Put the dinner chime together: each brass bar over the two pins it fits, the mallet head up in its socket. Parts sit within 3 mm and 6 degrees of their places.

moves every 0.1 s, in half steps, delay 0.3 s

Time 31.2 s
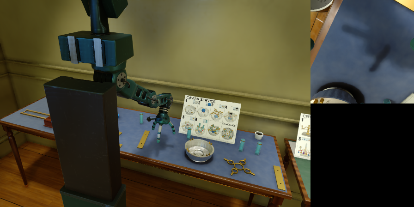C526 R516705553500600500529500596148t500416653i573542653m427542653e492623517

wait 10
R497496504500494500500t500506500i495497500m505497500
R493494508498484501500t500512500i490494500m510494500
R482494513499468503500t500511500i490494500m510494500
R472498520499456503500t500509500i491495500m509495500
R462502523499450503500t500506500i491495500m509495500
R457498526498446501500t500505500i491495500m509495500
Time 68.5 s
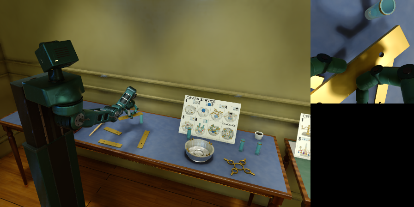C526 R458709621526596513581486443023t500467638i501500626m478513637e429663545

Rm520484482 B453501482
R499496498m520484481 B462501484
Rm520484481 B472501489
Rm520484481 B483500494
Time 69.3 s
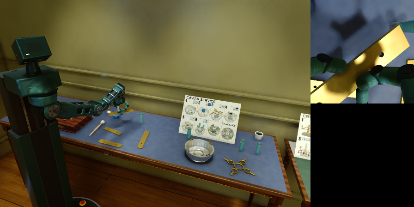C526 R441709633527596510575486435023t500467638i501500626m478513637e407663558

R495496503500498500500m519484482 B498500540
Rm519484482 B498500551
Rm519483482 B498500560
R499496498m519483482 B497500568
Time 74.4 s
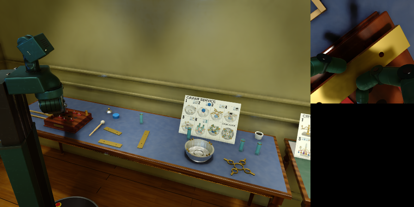C526 R305718651509595529599487509023t500467638i501500626m478513637e341673575

R499508498m514480483
R501510497m514480483
R502508499m514480484
R500504500m514480484
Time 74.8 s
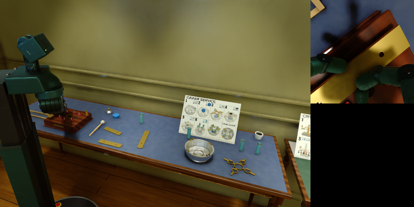C526 R305720651510595529599487509023t500467638i501500626m478513637e341673575

R500500500m514480484
Rm514480484
Rm514480484
Rm513480484
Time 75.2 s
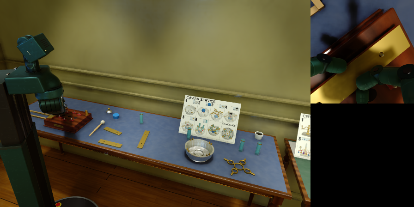C526 R305722651510595529599487509023t500467638i501500626m478513637e341673575

Rm513480484
Rt500519489m513480484
Rm513480484
R501494497m513480484
Rm514480484
Rm514480484
Rm513480484
Rm513480484
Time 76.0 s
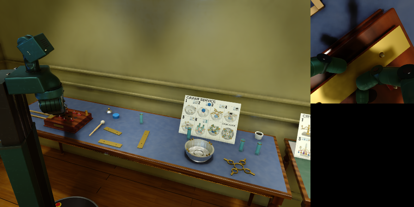C526 R306722651509595529599487509023t500467638i501500626m478513637e341673575

R502500499t500513495m511487490
R502502499t500503499m502496498
Rt500499501i501500500m499500500
R501496497t500499501i502501500m499501500
R501494497t500498503m498501500
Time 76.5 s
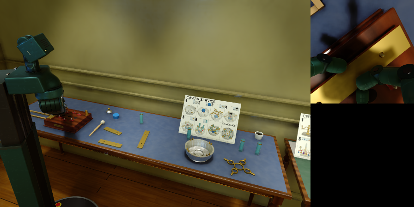C526 R306723651509595529599487509023t500467639i501500626m478513637e341673575

R501492497t500498504i503502501m497502500
R500490500t500494508i509505504m494504501
R500492500i517510507
Rt500496503i521512509
